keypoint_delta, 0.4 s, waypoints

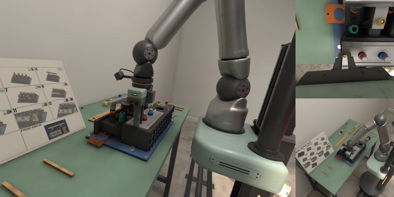R -10 206 460, 0 100 0, 30 0 95, 15. Base. Camera 311, 3 26 97, 99 -12 0

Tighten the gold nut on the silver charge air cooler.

R500500500530500504470500496
